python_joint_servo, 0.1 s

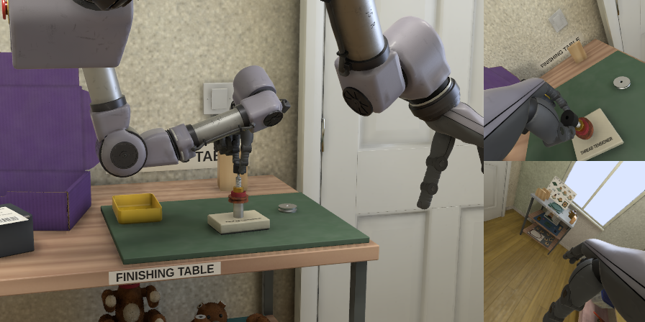R joints -45 118 120 16 -27 104, 487 -386 271, 0 0 -100, 100 0 0, 96, tips 15 -12 123, 26 105 124, 5 106 125, -16 106 122, -40 102 103. L joints 6 2 103 -39 -111 85, 392 390 161, -1 2 -100, 17 -99 -2, 14, tips 15 -25 124, 22 -64 126, 5 -45 63, -12 -43 56, -28 -40 51. Torso joints 787. Base. Camera -78 -1260 524, 27 94 -20, 96 -28 0
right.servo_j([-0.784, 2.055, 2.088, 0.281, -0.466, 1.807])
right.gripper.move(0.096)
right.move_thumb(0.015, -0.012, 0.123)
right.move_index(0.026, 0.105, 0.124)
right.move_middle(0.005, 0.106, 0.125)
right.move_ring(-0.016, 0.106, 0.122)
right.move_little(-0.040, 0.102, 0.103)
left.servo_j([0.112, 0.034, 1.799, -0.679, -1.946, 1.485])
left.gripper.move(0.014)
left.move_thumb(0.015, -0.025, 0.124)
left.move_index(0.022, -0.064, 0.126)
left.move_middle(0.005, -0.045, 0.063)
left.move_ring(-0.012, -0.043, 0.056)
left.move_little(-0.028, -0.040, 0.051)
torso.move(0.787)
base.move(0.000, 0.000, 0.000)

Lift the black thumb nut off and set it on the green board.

left.servo_j([0.112, 0.034, 1.799, -0.679, -1.946, 1.483])
left.gripper.move(0.000)
left.move_thumb(0.017, -0.030, 0.124)
left.move_index(0.021, -0.058, 0.124)
left.move_middle(0.005, -0.045, 0.065)
left.move_ring(-0.012, -0.042, 0.058)
left.move_little(-0.028, -0.040, 0.052)
